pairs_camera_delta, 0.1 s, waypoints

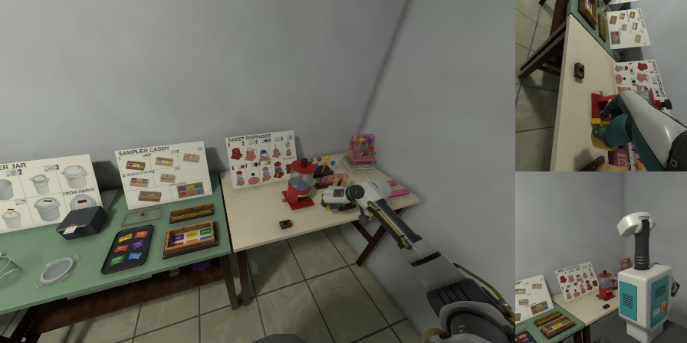R 308 152 750, 14 52 84, -94 -21 28, 2, tips 16 35 124, 16 58 125, 7 45 63, -10 43 56, -22 42 51. Base. Camera 681, 0 -81 -59

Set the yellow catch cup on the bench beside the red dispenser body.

position x=-12 y=+9 z=+8 rotation rx=+0.0 ry=-9.2 rz=-6.3 grip=-1 thumb thumb_x=+2 thumb_y=+17 thumb_z=-6 index index_x=+3 index_y=-16 index_z=-6 middle middle_x=+0 middle_y=+0 middle_z=+0 ring ring_x=+0 ring_y=+0 ring_z=+0 little little_x=+0 little_y=+0 little_z=+0 | base forward=+0 left=+0 turn_left=+0.0
